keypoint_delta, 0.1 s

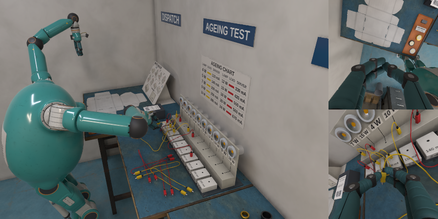R -59 701 1207, 61 61 50, 18 51 -84, 6, tips 0 -12 145, 12 11 146, -12 12 146. L -617 357 1641, 0 100 0, 54 0 -84, 0, tips 0 6 145, 12 -3 146, -12 -3 146. Base. Camera 824, -2 45 89, 100 3 0

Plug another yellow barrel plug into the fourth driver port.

R524516480517466509525455520t500507497i500493497m500494498 L500500500503500497498500504t500498499i500501499m500501499 B500500500
